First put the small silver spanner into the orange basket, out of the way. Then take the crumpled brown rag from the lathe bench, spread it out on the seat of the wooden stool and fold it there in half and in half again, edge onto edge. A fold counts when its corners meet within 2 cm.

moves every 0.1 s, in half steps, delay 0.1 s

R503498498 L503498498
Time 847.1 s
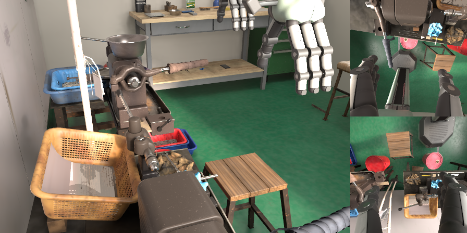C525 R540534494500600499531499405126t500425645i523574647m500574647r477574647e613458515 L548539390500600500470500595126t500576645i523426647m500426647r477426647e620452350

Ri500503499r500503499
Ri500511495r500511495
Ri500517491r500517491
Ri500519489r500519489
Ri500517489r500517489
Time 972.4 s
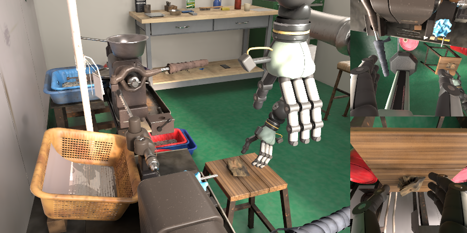C525 R578681538446582482536503407084t500448645i523551647m500551646r477550647e610549546 L548562390500600500470500595126t500576645i523426647m500426647r477426647e620475350

R510510496492508517500
R507506496495504510500
R503500498497502507500
hold
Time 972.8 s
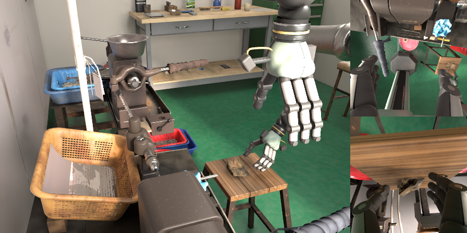C525 R580684537437575479531500405084t500448645i523551647m500551646r477550647e607559545 L548562390500600500470500595126t500576645i523426647m500426647r477426647e620475350

R500498500
hold
hold
R500494500501500497500t500503500i500498500m500498500r500499500
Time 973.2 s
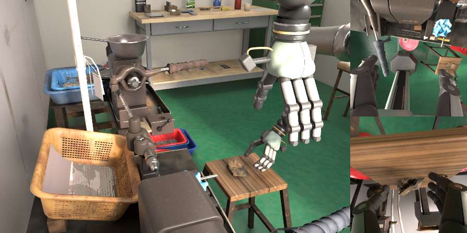C525 R579684537436574479531500405084t500448645i523551647m500551646r477550647e607559544 L548562390500600500470500595126t500576645i523426647m500426647r477426647e620475350

R497488499502498492500t500506500i500495500m500494500r500495500
R494478499504498483500t500510500i500491500m500491500r500492500e515438509 Le496502505
R493474500505496478500t500510500i500489500m500489500r500489500e520424509
R488472500506494472500t500508500i500488500m500488500r500488500
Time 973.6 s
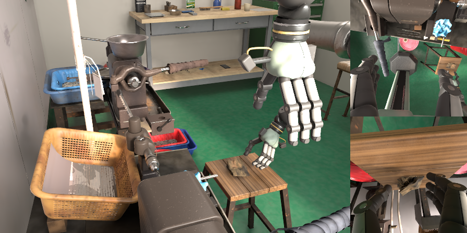C525 R579681537445581481532499405069t500456645i523543647m500543646r477543647e610547546 L548562390500600500470500595126t500576645i523426647m500426647r477426647e620475350

R482470497507494470500i500488500m500488500r500488500
R482476497507492470500t500505500i500488500m500488500r500488500
R478484500506492468500t500508500i500488500m500488500r500488500
R477490501507494467500t500510500i500488500m500488500r500488500
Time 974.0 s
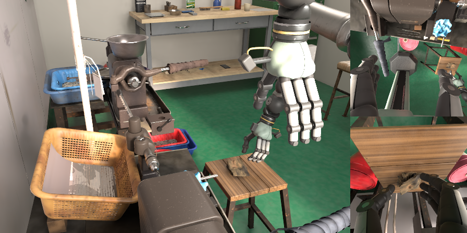C525 R574676537466592482537496407049t500462645i523529647m500529647r477529647e613534546 L548562390500600500470500595126t500576645i523426647m500426647r477426647e620476350

R477492501507494467500t500512500i500488500m500488500r500488500
R477494501507492467500t500512500i500489500m500490500r500489500
R476498499507492467500t500513500i500495500m500495500r500494500
R478502500506494472500i500499500m500499500r500499500
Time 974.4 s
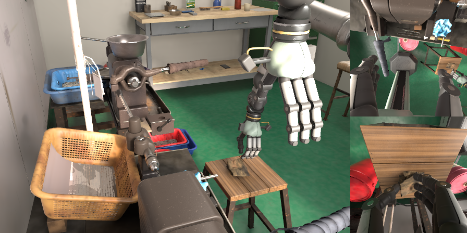C525 R569675537487598486540492409027t500473645i523518647m500518647r477518647e612534546 L548562390500600500470500595126t500576645i523426647m500426647r477426647e620476350

R483506499504496476500t500507498i500496499m500495499r500495499
R487506499503498482500t500502500i500498500m500499500r500498500
R492506498502500489500t500503500m500498500
Rt500507498i500498499m500498499r500497499
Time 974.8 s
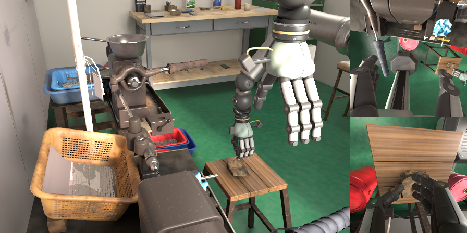C525 R565677537503599488540488409017t500481645i523515646m500515646r477515647e607541545 L548562390500600500470500595126t500576645i523426647m500426647r477426647e620476350

R502500499502500499500t500515494i500493497m500493497r500493497
Rt500501500i500500501m500500501r500501500
Ri500502501m500502501
R502498499t500499503i500498502m500498502r500499502
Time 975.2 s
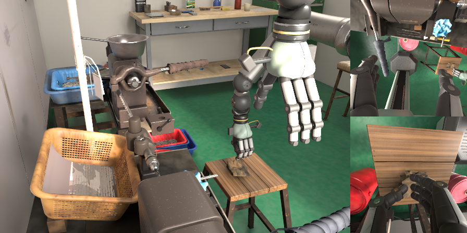C525 R565677537505599489540488409006t500488642i523513646m500512646r477512645e606543545 L548562390500600500470500595126t500576645i523426647m500426647r477426647e620475350

hold
Ri500496500r500496500
hold
hold
Rt500501500
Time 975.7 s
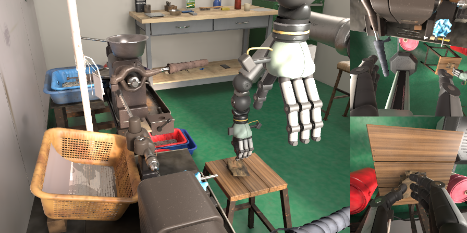C525 R565677537505599489540488409003t500489645i523510647m500510647r477510647e606543545 L548562390500600500470500595126t500576645i523426647m500426647r477426647e620476350

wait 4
R502506499497500499500
R502514499496500498500
R503516498496500498500
R503516498496500498500
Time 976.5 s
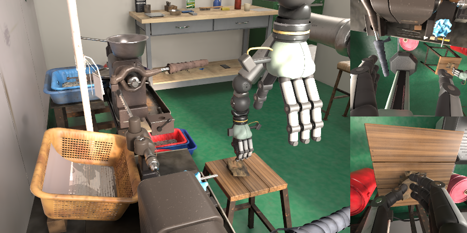C525 R565679537506599487540486409003t500489645i523510647m500509647r477510647e605545545 L548562390500600500470500595126t500576645i523426647m500426647r477426647e620476350

R503514501
R503512501
R502512499
R502512499
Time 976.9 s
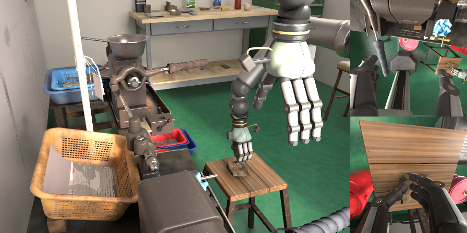C525 R566683537507599486540484410003t500489645i523510647m500509647r477510647e604548544 L548562390500600500470500595126t500576645i523426647m500426647r477426647e620476350

R502510499
R503508498
R502504499
hold
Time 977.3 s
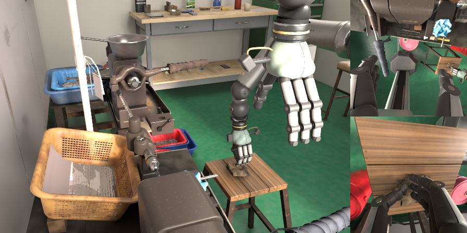C525 R566685537507599486540484410003t500489645i523510647m500509647r477510647e603550544 L548562390500600500470500595126t500576645i523426647m500426647r477426647e620476350

R502498499
hold
hold
R503502501
R502506499
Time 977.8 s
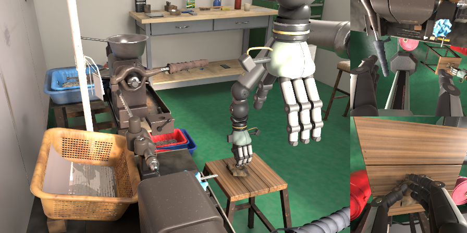C525 R566686537506599486540484410003t500489645i523510647m500509647r477510647e603550544 L548562390500600500470500595126t500576645i523426647m500426647r477426647e620476350

R502508499500498500500
R502508499
R503508498
R503508498
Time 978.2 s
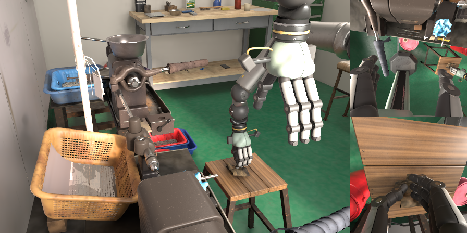C525 R566688537507599486541484410003t500489645i523510647m500509647r477510647e602552544 L548562390500600500470500595126t500576645i523426647m500426647r477426647e620476350

R502504499
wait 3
R502502499
hold
R502502496
hold
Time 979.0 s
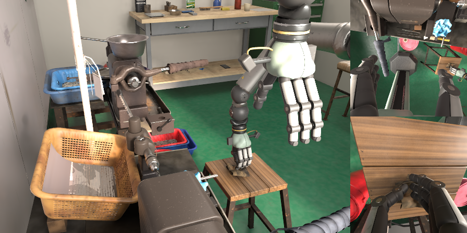C525 R566689537507599486541484410002t500490644i523510647m500509647r477510647e602553544 L548562390500600500470500595126t500576645i523426647m500426647r477426647e620476350

hold
hold
R503502498504500502500
R502502496507500503500
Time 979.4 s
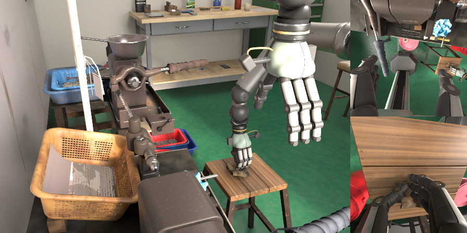C525 R566689537506599487541486410001t500490644i523510647m500509647r477510647e602552544 L548562390500600500470500595126t500576645i523426647m500426647r477426647e620476350

R502502496507500503500
R503502498505500504500
R503502498504500502500
hold
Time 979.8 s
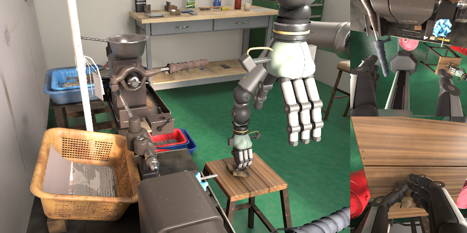C525 R566689537504600491541490409001t500490644i523510647m500510647r477510647e603552544 L548562390500600500470500595126t500576645i523426647m500426647r477426647e620476350

hold
Rm500507499r500508500
hold
Rm500511502r500511502
Rm500513503r500513502
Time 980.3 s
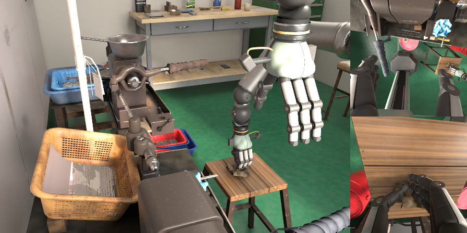C525 R566689537504600491541491409005t500491644i523510647m500513646r477514646e603552544 L548562390500600500470500595126t500576645i523426647m500426647r477426647e620476350

Rm500514502r500513502
Rm500512501r500512501
Rm500511500r500512500
Rm500512500r500512500
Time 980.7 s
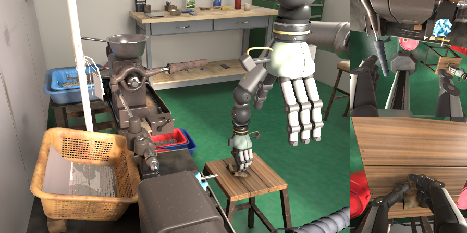C525 R566689537504600491541491409018t500491644i523510647m500526648r477527648e603552544 L548562390500600500470500595126t500576645i523426647m500426647r477426647e620476350

Rm500512500r500512500
Rm500512499r500512499
Rm500511499r500511499
Rm500510498r500510498
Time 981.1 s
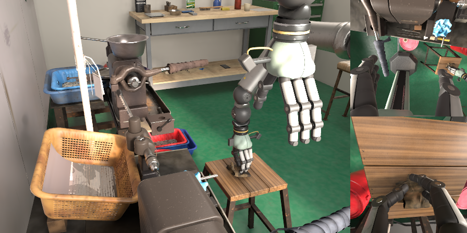C525 R566689537504600491541491409030t500491644i523510647m500539648r477539648e603552544 L548562390500600500470500595126t500576645i523426647m500426647r477426647e620476350

Rm500507499
hold
Rr500502500
hold
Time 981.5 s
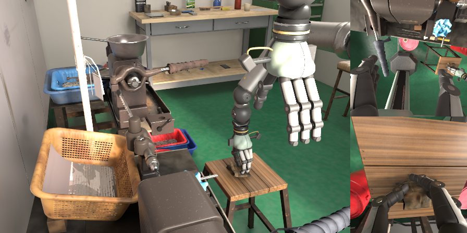C525 R566689537504600491541491409040t500491644i523510647m500549647r477549646e603552544 L548562390500600500470500595126t500576645i523426647m500426647r477426647e620476350

R502496499
R502488499
R502482499
R503476498
R504470500500498504500
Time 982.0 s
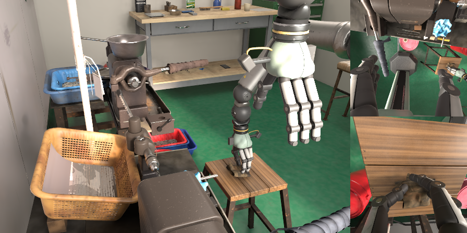C525 R566687537504600491541490409042t500489645i523510647m500549647r477549647e603549544 L548562390500600500470500595126t500576645i523426647m500426647r477426647e620476350

R506466501499494510500
R508472505498492515500
R507484503
R503494501500498504500
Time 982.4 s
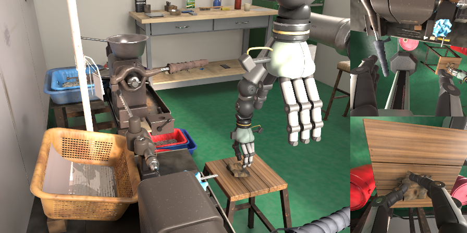C525 R566681537498600491545493411042t500489645i523510647m500549647r477549647e606542545 L548562390500600500470500595126t500576645i523426647m500426647r477426647e620475350

hold
R502498499
hold
hold
